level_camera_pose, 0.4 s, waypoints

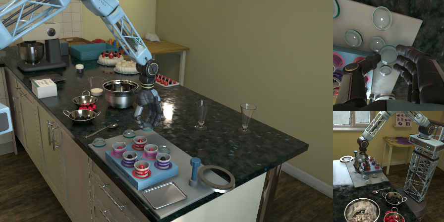R -59 669 1359, 1 100 0, 68 -1 73, 41, tips 0 -32 175, 30 28 177, 0 32 178, -30 26 177. Camera 782, 2 41 91, 100 -5 0
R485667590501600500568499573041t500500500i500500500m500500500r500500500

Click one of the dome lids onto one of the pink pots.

R491659556502600501568498573026t500503499m500493498
